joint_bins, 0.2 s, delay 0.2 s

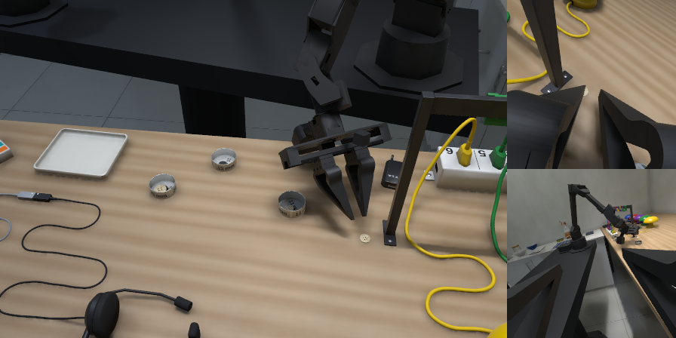R joints 14 4 127 91 85 49, 325 -196 228, -17 99 -4, 99 17 -1, 66. L joints 22 19 122 100 -43 125, 500 439 40, 60 48 -65, 62 -78 0, 16. Camera 933 457 510, -68 -25 -69, -33 94 -2

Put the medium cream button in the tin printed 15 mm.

128 128 128 128 128 128 255 125 132 125 135 131 124 61
